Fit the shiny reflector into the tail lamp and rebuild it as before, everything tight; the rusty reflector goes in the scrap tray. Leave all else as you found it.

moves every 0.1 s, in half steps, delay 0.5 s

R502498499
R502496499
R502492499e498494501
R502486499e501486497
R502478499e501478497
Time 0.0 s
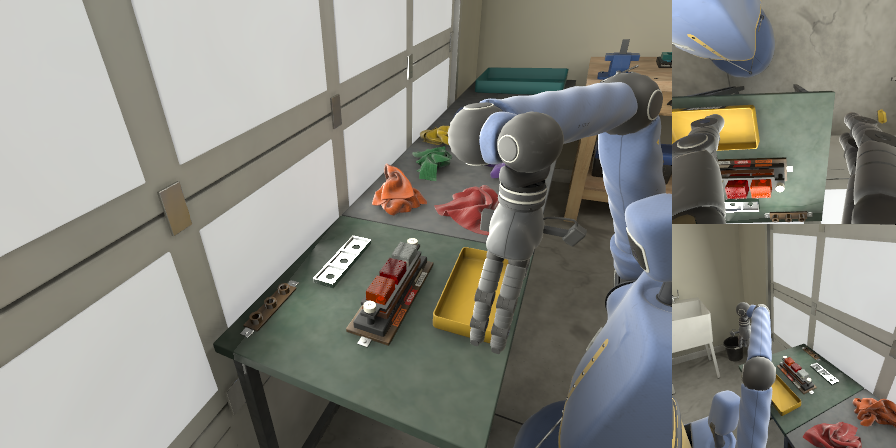C530 R557615381500600500444500417152t500408677i515590678m485590678e636565459

R502472499e500474500
R502466499e498468501
R502460499e497462502
R502454499e496458505
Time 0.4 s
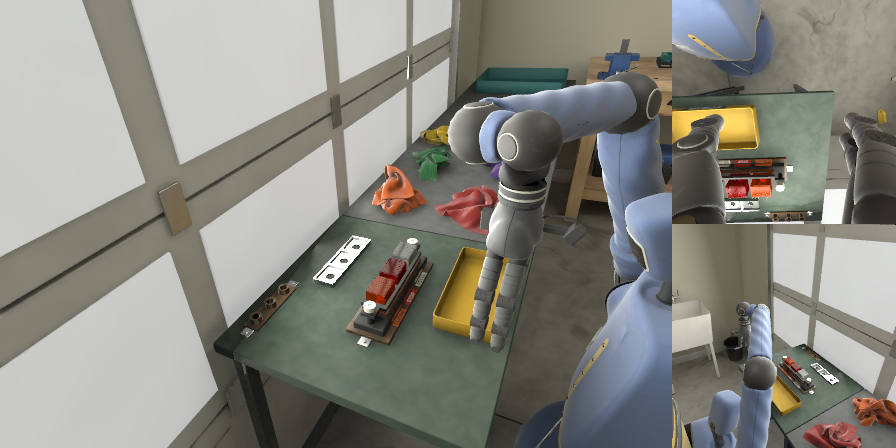C530 R557614381500600500444500417152t500408677i515590678m485590678e636565459

R502448499e495458507
R502446499e494460510
R502452499e496460505
R502456499e497460502
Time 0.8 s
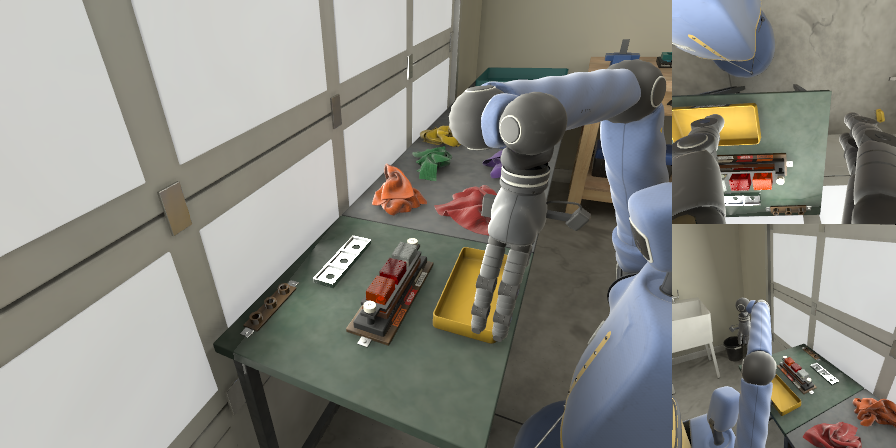C530 R557608381500600500444500417152t500408677i515590678m485590678e636559459

R502458499e497458499
R502456499e499458498
R502456499e499458498
R502456499e498458501
